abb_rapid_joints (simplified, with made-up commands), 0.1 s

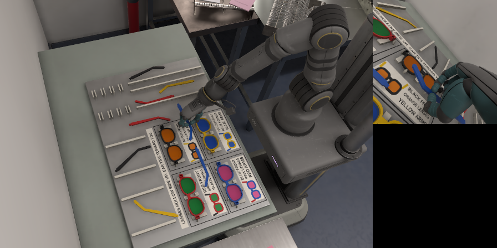R joints -1 6 -25 141 102 19 -121, 410 -89 74, 5 0 -100, 100 3 5, 0, tips 15 29 90, 17 46 92, 5 38 53. Torso joints 569. Base. Camera 715 460 1088, -25 -46 -85, -93 35 9
MoveAbsJ [-0.6,6.0,-24.9,141.3,101.8,18.7,-121.5], v10, fine, tool0;
g_MoveTo 0.0;
Set_thumb [14.8,29.4,90.1];
Set_index [16.5,45.6,91.6];
Set_middle [5.4,37.6,53.2];
Set_torso [569.2];
Set_base [0.0,0.0,0.0];

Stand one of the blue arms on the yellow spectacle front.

MoveAbsJ [-0.2,5.8,-24.9,139.7,89.9,19.0,-111.6], v80, fine, tool0;
Set_thumb [15.7,35.4,87.0];
Set_index [17.1,39.9,88.5];
Set_middle [5.4,37.6,53.1];
Set_base [-0.1,0.0,0.0];
